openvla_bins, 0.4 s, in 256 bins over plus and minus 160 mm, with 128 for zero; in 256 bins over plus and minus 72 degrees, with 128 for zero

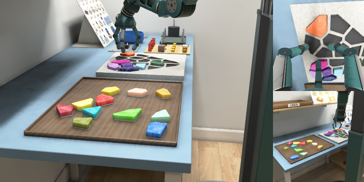R -51 -199 1597, -1 95 33, 75 22 -62, 63, tips 0 -40 153, 34 20 152, -34 20 153. Base. Camera 395, 0 -95 -32

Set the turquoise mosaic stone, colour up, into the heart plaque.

107 153 37 128 104 119 109 128 128 128 128 128 128 128 128 128 128 128 128
